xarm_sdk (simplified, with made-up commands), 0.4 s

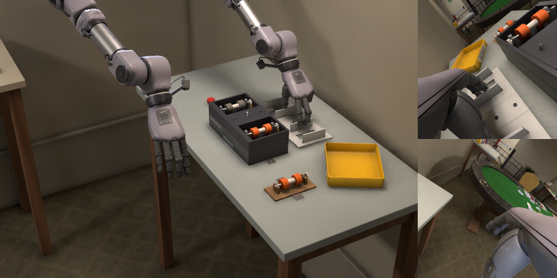R 621 44 166, 0 0 -100, 100 0 0, 96, tips 15 -12 123, 26 105 124, 5 106 125, -16 106 122, -40 102 103. L 354 505 36, 0 0 -100, -99 -11 0, 87, tips 14 4 124, 25 -98 125, 5 -98 125, -12 -43 55, -28 -40 51. Base. Camera 1946 -332 1124, -79 28 -55, 35 94 -2
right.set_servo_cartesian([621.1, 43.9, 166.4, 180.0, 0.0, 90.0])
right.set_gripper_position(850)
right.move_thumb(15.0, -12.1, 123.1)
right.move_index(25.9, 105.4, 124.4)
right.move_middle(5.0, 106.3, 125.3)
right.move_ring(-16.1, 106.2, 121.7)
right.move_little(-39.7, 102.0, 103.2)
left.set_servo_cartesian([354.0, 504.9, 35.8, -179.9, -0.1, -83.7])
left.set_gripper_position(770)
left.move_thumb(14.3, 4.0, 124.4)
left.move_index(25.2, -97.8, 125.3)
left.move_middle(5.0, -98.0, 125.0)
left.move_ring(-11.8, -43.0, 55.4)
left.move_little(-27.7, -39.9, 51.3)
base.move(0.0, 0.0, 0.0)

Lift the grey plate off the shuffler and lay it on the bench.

right.set_servo_cartesian([621.2, 44.0, 166.5, 180.0, 0.0, 90.0])
left.set_servo_cartesian([354.4, 504.8, 32.8, -179.9, 0.0, -83.7])
left.set_gripper_position(809)
left.move_thumb(14.1, 6.7, 125.0)
left.move_index(25.3, -99.8, 125.1)
left.move_middle(5.0, -99.9, 125.1)
left.move_ring(-11.6, -42.6, 55.6)
left.move_little(-27.5, -40.0, 51.2)
base.move(-0.2, 0.1, 0.0)
